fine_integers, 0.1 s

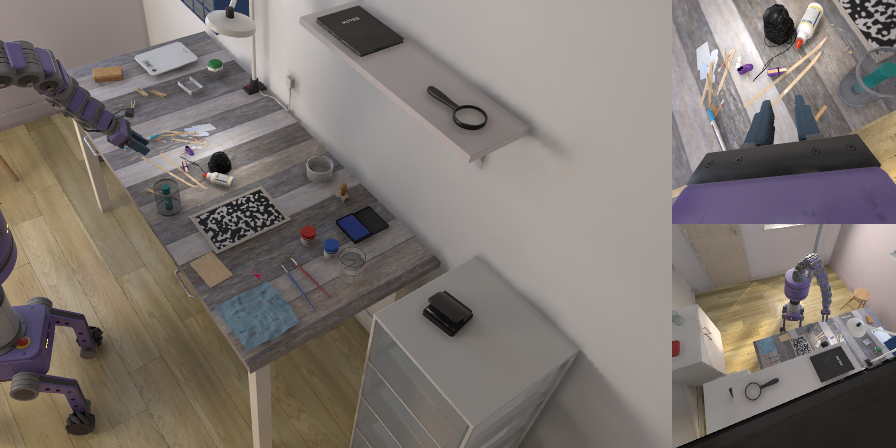R 551 338 139, 65 8 -76, 13 -99 0, 31. Base. Camera 812 -1352 1538, 16 66 -73, 98 -17 6
55149,33772,13933,-29000,-1890,-10724,3080,0,0,0

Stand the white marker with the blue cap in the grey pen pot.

53132,38373,12241,-28487,-3093,-10821,3381,3,1,3
